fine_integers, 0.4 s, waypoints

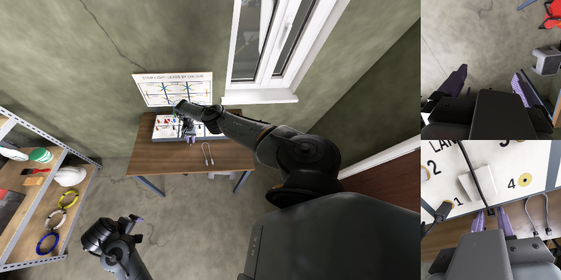R 506 -510 838, -5 15 -99, -96 -28 0, 28. L 492 63 951, 0 0 -100, 0 -100 0, 94. Base. Head -69 57. Camera 185 -65 1668, 20 -50 -84, -93 -36 0
50611,-51025,83769,-24378,18265,1912,2778,49196,6291,95061,-31415,0,-3,9400,0,0,0,-12002,9985

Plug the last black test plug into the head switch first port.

50601,-51041,83765,-24380,18275,1906,298,49185,6305,95055,-31416,0,0,9400,-7,0,0,-11988,9992
